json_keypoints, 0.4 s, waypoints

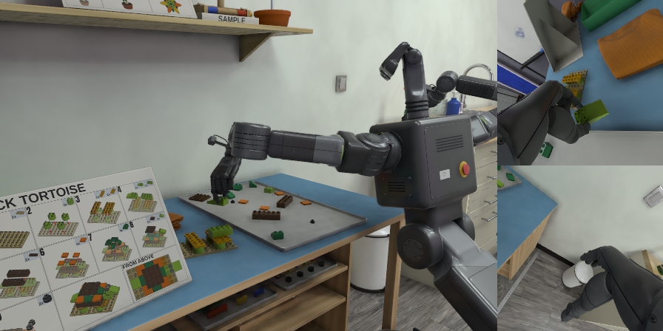R 321 -388 1003, 0 0 -100, 100 0 0, 96, tips 15 -12 123, 21 106 124, 4 106 125, -13 107 122, -28 104 102. L 447 465 838, 0 0 -100, 44 -90 0, 15, tips 15 -26 124, 15 -65 125, 6 -45 62, -10 -43 56, -22 -42 51. Base. Camera -657 1149 1254, 79 -57 -23, -58 -81 0
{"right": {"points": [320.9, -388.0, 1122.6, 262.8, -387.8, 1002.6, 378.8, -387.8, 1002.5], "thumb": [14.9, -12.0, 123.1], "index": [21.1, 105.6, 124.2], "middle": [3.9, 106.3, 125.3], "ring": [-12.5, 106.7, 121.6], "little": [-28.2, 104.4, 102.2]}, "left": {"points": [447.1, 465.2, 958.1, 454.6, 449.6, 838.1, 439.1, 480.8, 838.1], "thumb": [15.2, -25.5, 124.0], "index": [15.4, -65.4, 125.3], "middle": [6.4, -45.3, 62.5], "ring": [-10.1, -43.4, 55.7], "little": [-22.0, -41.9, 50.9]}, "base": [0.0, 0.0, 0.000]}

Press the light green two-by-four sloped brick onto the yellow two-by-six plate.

{"right": {"points": [321.0, -387.8, 1122.7, 262.9, -387.7, 1002.7, 378.9, -387.7, 1002.7]}, "left": {"points": [429.9, 516.8, 958.3, 437.8, 510.7, 838.3, 421.9, 522.7, 838.3], "thumb": [18.3, -57.9, 111.1], "index": [21.2, -34.0, 111.5], "middle": [6.4, -45.0, 62.7], "ring": [-10.4, -42.9, 55.9], "little": [-21.7, -41.9, 50.9]}, "base": [0.0, -0.1, 0.000]}
